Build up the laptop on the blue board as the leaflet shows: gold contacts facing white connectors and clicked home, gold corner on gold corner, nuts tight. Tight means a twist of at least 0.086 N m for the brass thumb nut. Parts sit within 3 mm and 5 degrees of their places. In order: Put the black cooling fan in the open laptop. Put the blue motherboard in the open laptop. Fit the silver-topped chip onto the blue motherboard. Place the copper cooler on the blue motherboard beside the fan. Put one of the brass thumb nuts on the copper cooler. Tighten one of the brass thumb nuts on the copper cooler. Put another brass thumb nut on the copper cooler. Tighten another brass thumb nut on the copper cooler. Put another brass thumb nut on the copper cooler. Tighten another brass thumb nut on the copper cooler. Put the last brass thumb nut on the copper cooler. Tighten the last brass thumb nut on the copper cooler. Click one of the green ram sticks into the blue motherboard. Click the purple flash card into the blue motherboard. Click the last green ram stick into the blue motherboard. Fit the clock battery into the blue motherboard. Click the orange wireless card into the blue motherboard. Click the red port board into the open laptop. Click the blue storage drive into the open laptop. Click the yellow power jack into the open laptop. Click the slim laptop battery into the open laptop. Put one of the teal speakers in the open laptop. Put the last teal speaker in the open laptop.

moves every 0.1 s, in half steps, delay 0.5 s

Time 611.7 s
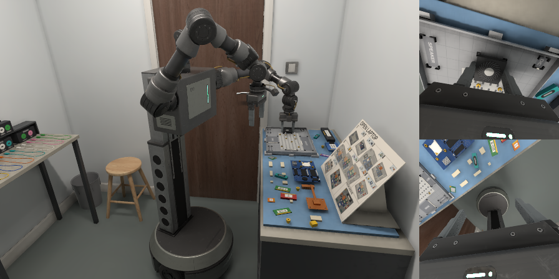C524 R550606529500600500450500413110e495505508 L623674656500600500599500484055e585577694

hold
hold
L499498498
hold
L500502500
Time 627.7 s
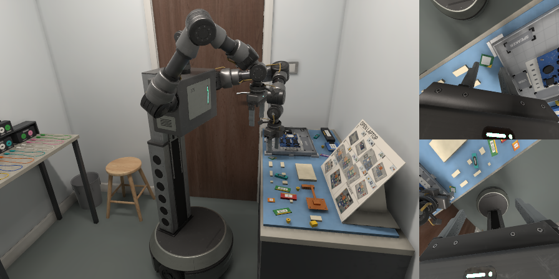C524 R551606529500600500450500413110e494506508 L582666574500600500581500559044e598570626

hold
L500508500500500500497
L503516501
L501520502
L500520500
L500520500
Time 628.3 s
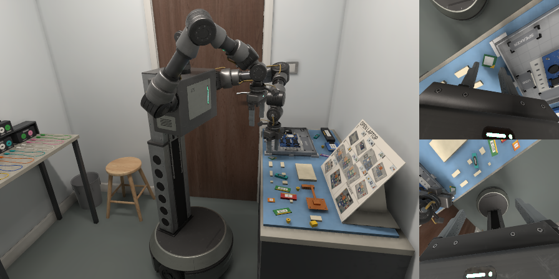C524 R551606529500600500450500413110e494506508 L581667573500600500581500559044e598571625

L500520500
L500520500
L500522500
L500520500
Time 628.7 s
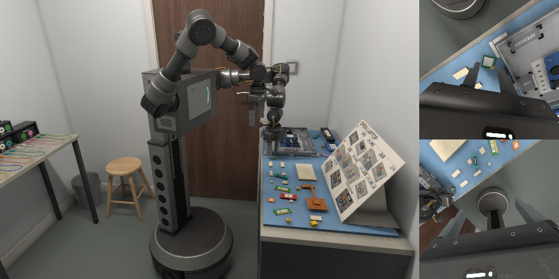C524 R551606529500600500450500413110e494506508 L582669574500600500581500559041e598573625

L500518500
L497512499
L499506498
L500504500
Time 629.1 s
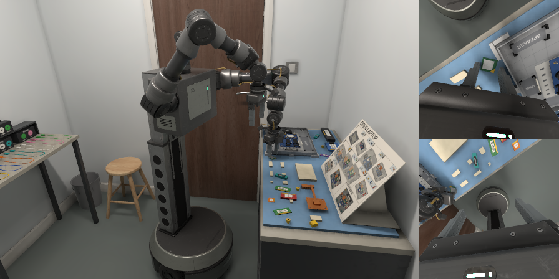C524 R551606529500600500450500413110e494506508 L582674574500600500581500559041e598577625

hold
hold
hold
hold
